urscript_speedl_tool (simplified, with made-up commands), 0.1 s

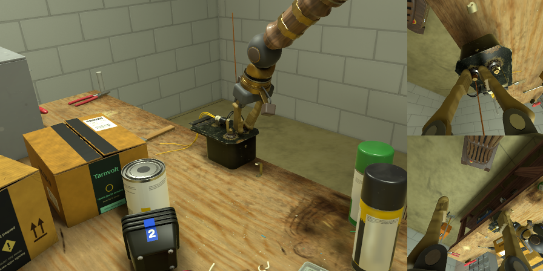R 368 89 1034, 0 100 0, -37 0 -93, 100. L 79 368 848, -19 93 31, -85 0 -53, 15. Camera 468, -3 42 91, 100 6 0

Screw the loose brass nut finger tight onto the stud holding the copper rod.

right: speedl(in_tool([0.000, 0.000, 0.000, 0.00, 0.00, 0.00]), a=5)
right: rq_move(0)
left: speedl(in_tool([0.004, -0.011, -0.002, -0.56, -0.01, -1.56]), a=5)
left: rq_move(217)
